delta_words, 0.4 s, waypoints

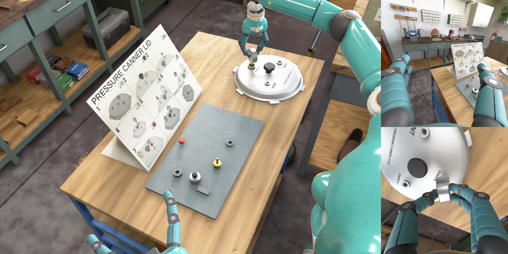R 188 746 1035, 1 100 0, -99 1 -10, 17, tips 0 -18 145, 12 15 146, -12 18 147. L -138 527 252, -56 7 83, 83 -2 56, 126, tips 0 75 145, 12 -74 147, -12 -74 147. Base. Camera 1709, -5 75 66, 100 7 0

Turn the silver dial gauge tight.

R right 0 tipaway 0 close 15t500511496i500494498m500491497 L right 0 tipaway 0 B500500500
